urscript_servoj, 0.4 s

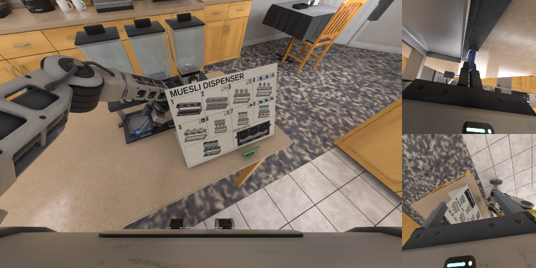R joints 131 55 -111 68 -74 111 89, 460 -420 1202, 0 0 -100, -98 -21 0, 110. L joints 83 8 -130 52 -87 99 -21, 472 252 831, -32 67 -67, -91 -42 0, 4. Torso joints 429. Base. Head 0 54. Camera 112 0 1292, 58 0 -81, 0 -100 0
servoj([2.2915, 0.9560, -1.9355, 1.1796, -1.2866, 1.9428, 1.5558]) # right
rq_move(1) # right
servoj([1.4473, 0.1424, -2.2619, 0.9131, -1.5207, 1.7256, -0.3612]) # left
rq_move(246) # left
set_torso([0.429])
set_base([0.000, 0.000, 0.0000])
set_head([0.0000, 0.9496])

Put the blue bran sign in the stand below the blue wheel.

servoj([1.4443, 0.1419, -2.2642, 0.9098, -1.5209, 1.7223, -0.3621]) # left
rq_move(216) # left
set_base([0.000, 0.000, 0.0002])
